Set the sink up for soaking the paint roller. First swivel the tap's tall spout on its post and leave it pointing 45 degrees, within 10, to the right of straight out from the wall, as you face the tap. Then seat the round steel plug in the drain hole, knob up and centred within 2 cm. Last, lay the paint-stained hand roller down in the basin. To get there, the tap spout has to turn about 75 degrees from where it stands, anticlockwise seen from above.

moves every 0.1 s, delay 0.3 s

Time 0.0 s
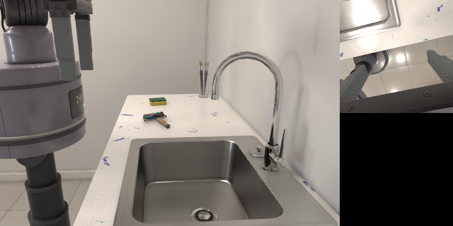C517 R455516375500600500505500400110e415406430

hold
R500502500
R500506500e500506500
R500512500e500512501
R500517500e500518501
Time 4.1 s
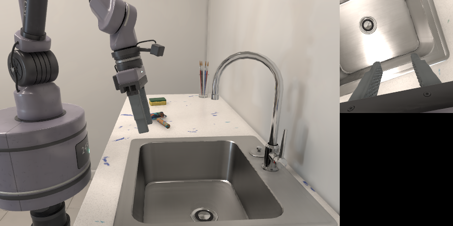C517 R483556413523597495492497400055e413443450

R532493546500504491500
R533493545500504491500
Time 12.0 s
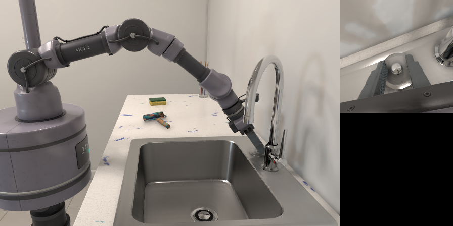C517 R578598464558581494490500401036e470500468

R500500500
hold
hold
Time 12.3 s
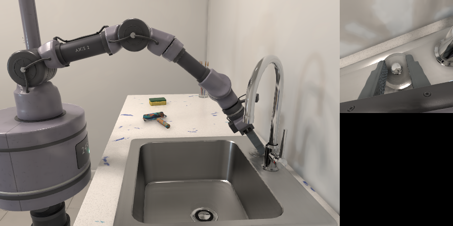C517 R578598464559581494490500401036e470500468

hold
R500499500
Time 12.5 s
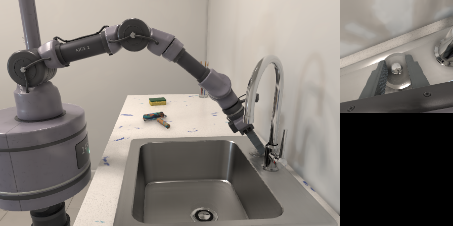C517 R578597464559581494490500401024e470500468

R499494500
R498488500
R495482500
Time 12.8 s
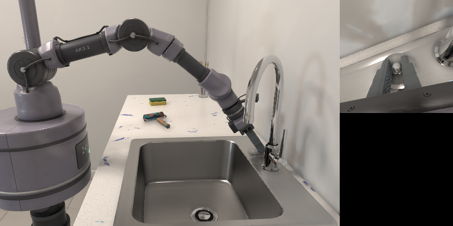C517 R578597464559581494490500401020e470500468

R492479501
R492482501
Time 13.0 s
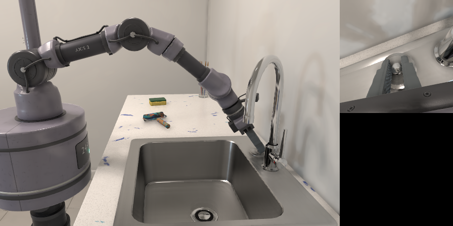C517 R577596464559581494490500401020e470499468

R494487501
R497494500
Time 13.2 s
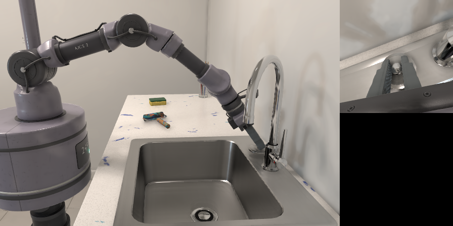C517 R577593464559581494490500401020e469495468

hold
R500500500
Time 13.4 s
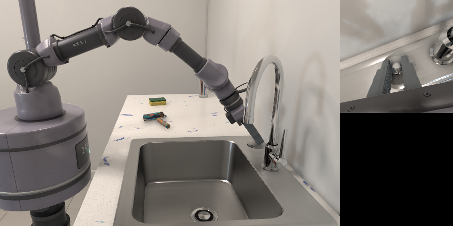C517 R575588464559581494490500401020e467491468

hold
R499500500500501500500
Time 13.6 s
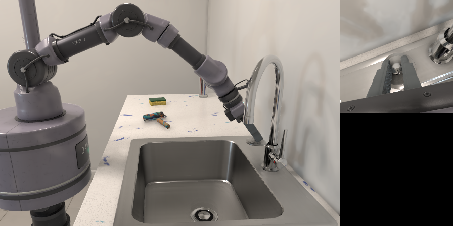C517 R574587465559581494490500401020e466489468

R495502496500504500500
R489504492500507500500
R481507487500512500500
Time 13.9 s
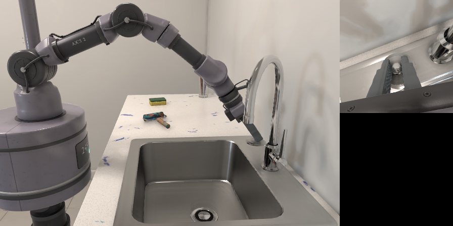C517 R574587464559581494490500401020e466489468

R474510483500516500500
R470513481499518501500
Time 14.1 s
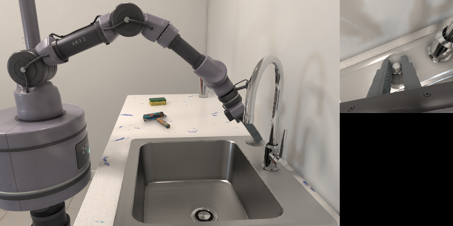C517 R573587464558581492487500401020e466489468

R469515479499519501500
R468518478499519500500
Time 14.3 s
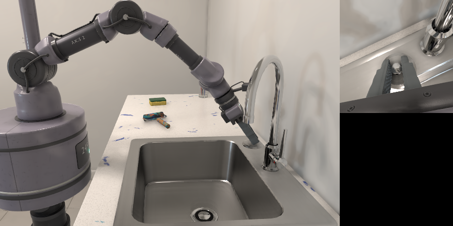C517 R569589461558581488479500402020e465486468

R467521478500519500500
R465526478500519500500
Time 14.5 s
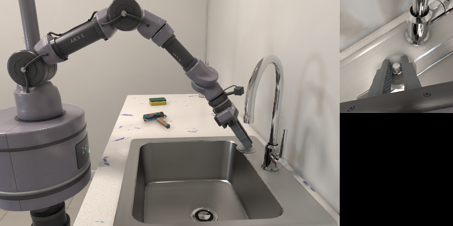C517 R562591457555581481466500406020e464484469

R464532477499519500500
R466538479499517501500
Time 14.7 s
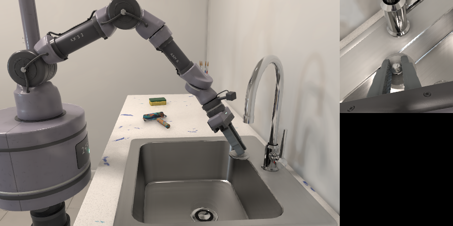C517 R557594454553581475457500410020e464484469

R469542481499514501500
R471545482499510500500
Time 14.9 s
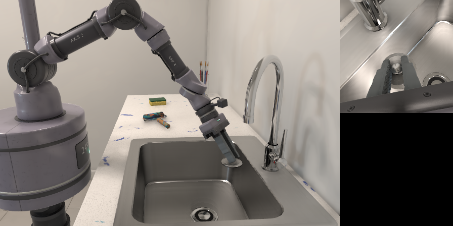C517 R548601448548581466442501419020e464484469

R475545485500508500500
R479543488500507500500
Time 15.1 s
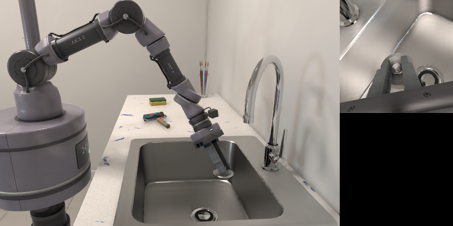C517 R540609443543581460432500427020e466488469

R483539490500505500500
R490530494
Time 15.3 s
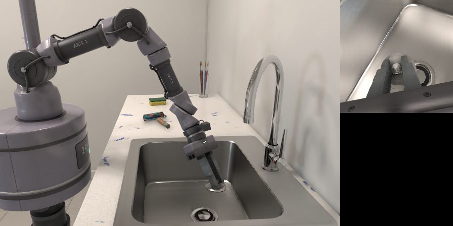C517 R534619439539581456426500433020e468494469

R496521498500501500500
R499516500
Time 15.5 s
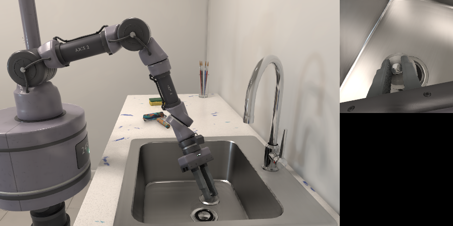C517 R529629437537581454422500437020e471501468

R500513500
R500508500
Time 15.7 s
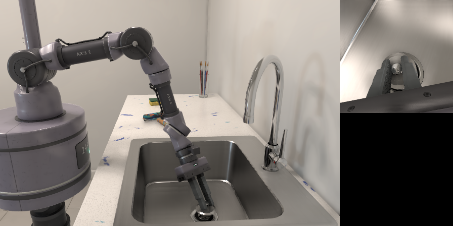C517 R527636435536581453421500439020e472507467

hold
hold
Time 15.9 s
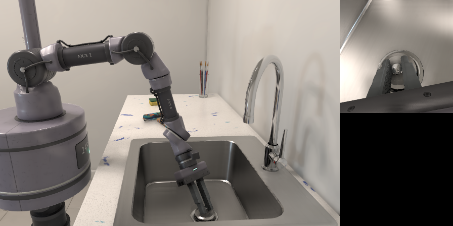C517 R527640435535581453420500439020e473510467

R500503500501500500525
hold
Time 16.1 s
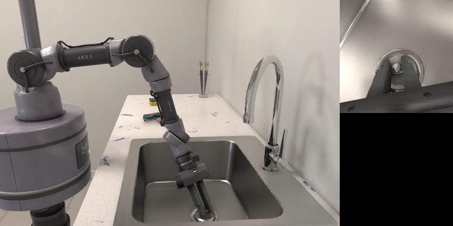C517 R527641435536581453420500439020e473512467

hold
hold
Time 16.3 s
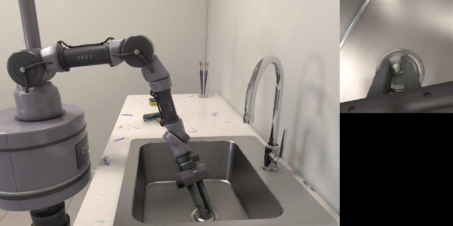C517 R527641435536581453420500439020e473512467

hold
R498503499
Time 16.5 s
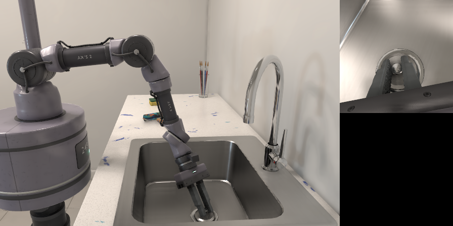C517 R527641435536581453420500440020e473512467

R497497500
R496487502
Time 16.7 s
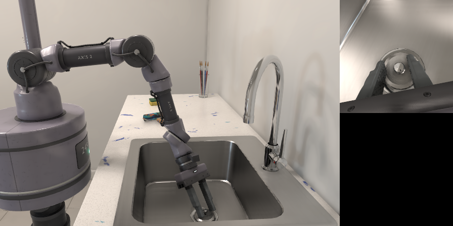C517 R527641435536581453420500439044e473512467

R496473507
R493462514502500502500
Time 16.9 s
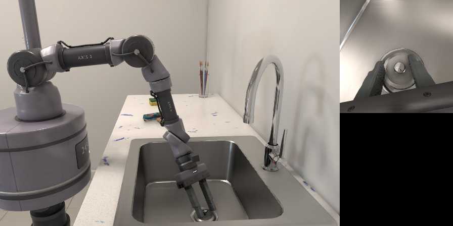C517 R527641435536581453420500439044e473512467

R491457522504501503500
R488457529505502504500
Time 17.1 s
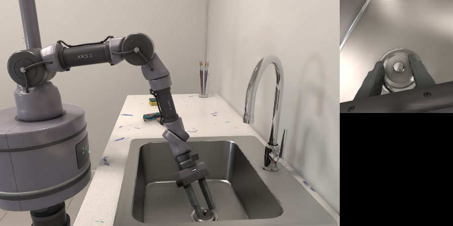C517 R526638436536581454420500439045e472509467

R487459534507502505500
R487460537508502506500
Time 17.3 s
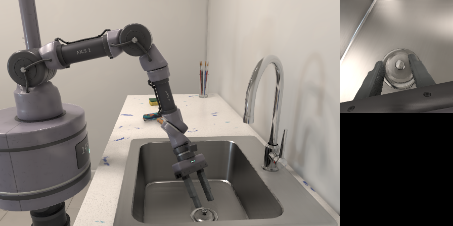C517 R525630438535582455421501439045e470501469

R486461537508502507500
R486461537508502506500
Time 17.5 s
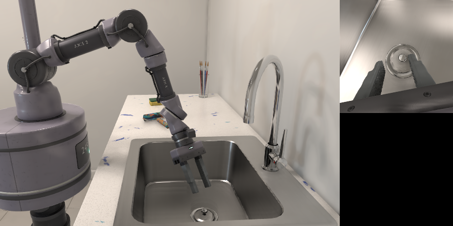C517 R522621445533584457420501440045e467491472

R485463540508502506500
R484466542508501506500
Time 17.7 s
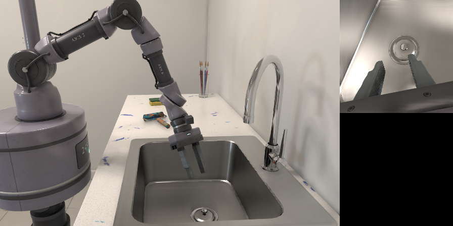C517 R519612452529588462419502441045e462482475

R483470545508501506500
R482474548508502507500
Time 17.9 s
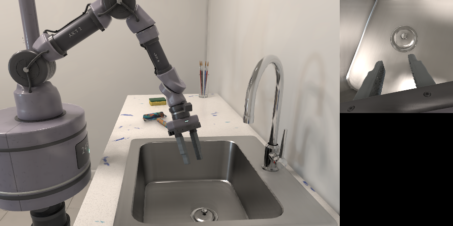C517 R517603460526591466418502443045e457474477

R482479550508502507510
R481484552508502506500
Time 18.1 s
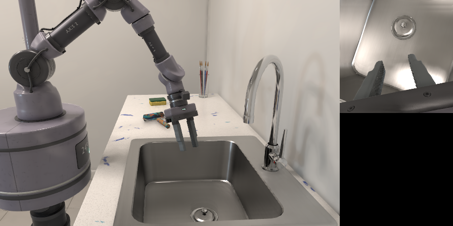C517 R513595470522593471418502443045e452468480

R481489554507501505500
R481493555507501505500
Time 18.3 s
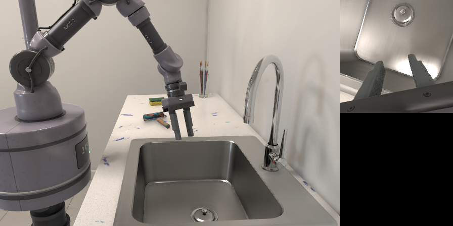C517 R510589480518595476417502445045e447464483

R481497555507501505500
R481501554507501504500
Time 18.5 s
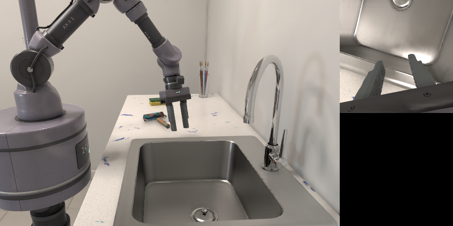C517 R506586491514597480416501446045e444462487

R480504554507501504500
R481506555506501504500
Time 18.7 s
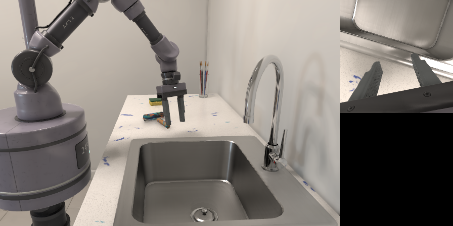C517 R501584503511598484415501447055e442461491

R481507554506501504500
R482506552506501504500
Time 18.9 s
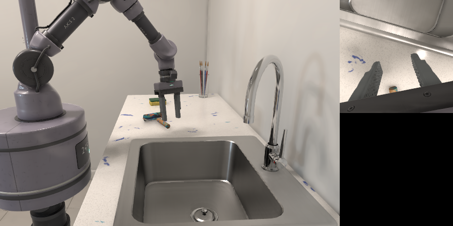C517 R498584514508599489415501448055e441462495

R484504544506501504500
R488503533
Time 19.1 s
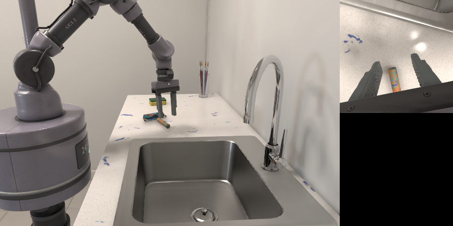C517 R493586526505600492414500449055e440464500

R493502520503500501500
R497501509
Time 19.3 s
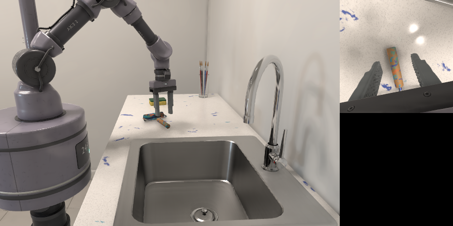C517 R490587537502600496414500449055e439466505

hold
R500500500
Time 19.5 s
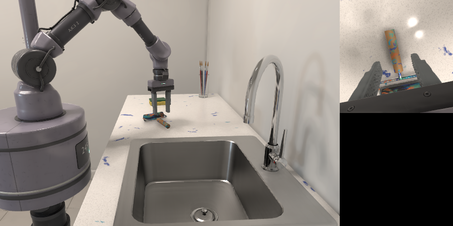C517 R487588544501600498413500450055e439468508

hold
R500505500500500500490
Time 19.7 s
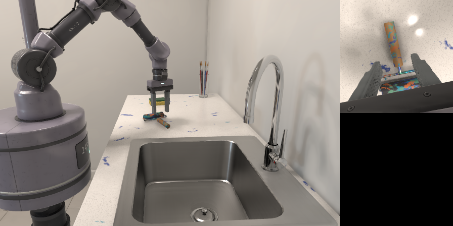C517 R486588546501600499413500450055e439468509

R500513499500501500500
R500520499
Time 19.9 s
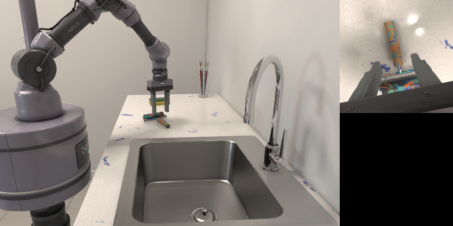C517 R486588547500600500413500450055e439468509

R500524500
R500523500
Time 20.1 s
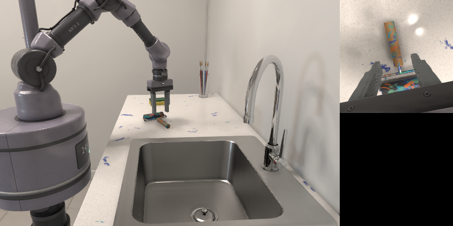C517 R486588547500600500413500450055e439468509

R500518500
R500512500
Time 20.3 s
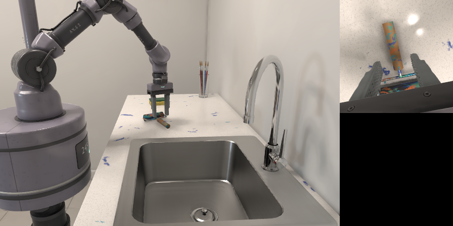C517 R486593546500600500413500451045e440471510

R500505500
hold
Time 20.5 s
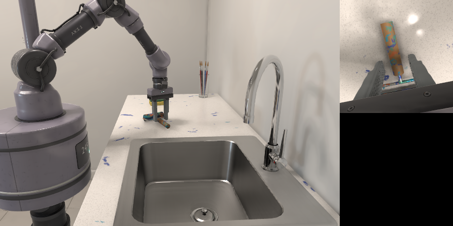C517 R486598546500600500413500451045e442474511

hold
R500500500500500500460
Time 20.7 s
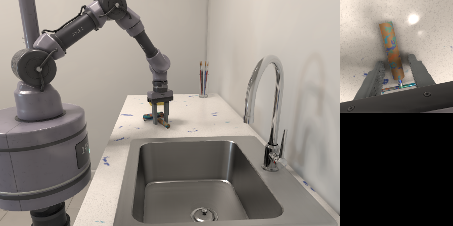C517 R486601546500600500413500451045e443475512

R500500500500500500460
R500500500500500500460
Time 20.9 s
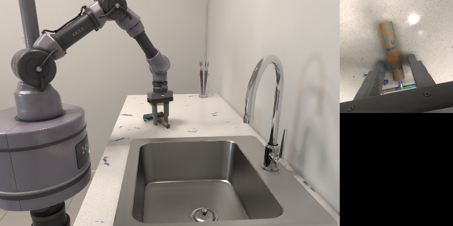C517 R486601546500600500413500451045e443475512

hold
R500500500500500500470
hold
